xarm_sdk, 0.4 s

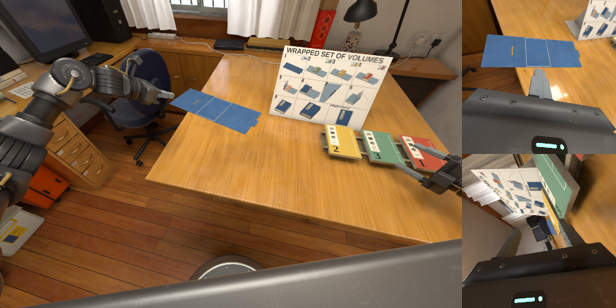R 395 -646 97, 92 37 -15, -20 8 -98, 75. L 740 151 175, 51 -65 -56, -78 -62 0, 0. Base. Camera 126 -10 541, 62 -8 -78, -13 -99 0
right.set_servo_cartesian([394.6, -645.8, 96.8, -98.9, 8.3, -69.4])
right.set_gripper_position(581)
left.set_servo_cartesian([739.8, 150.6, 174.7, 179.8, -56.0, -51.5])
left.set_gripper_position(0)
base.move(0.0, 0.0, 0.0)

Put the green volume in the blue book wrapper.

right.set_servo_cartesian([401.3, -643.8, 54.0, -99.0, 8.3, -69.3])
left.set_servo_cartesian([739.8, 150.6, 174.5, 179.9, -55.9, -51.5])
base.move(-0.3, 0.0, 0.0)
